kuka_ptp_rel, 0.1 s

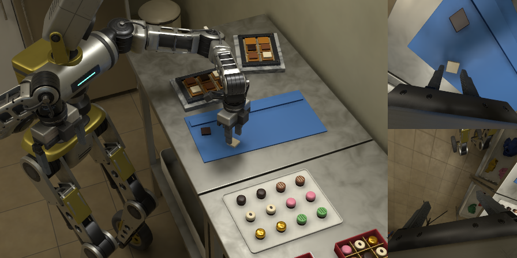R joints 149 60 -110 105 127 -113 48, 329 -289 315, 0 0 -100, 0 100 0, 110. L joints 72 43 -66 92 78 -101 43, 483 226 43, 0 -1 -100, 4 100 -1, 39. Torso joints 398. Base. Camera 1203 -876 1329, -45 57 -69, 81 59 -4

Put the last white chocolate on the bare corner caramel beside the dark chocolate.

L: PTP_REL {A1 -0.56, A2 -0.02, A3 -0.16, A4 -0.11, A5 -0.41, A6 0.57, A7 -0.14}
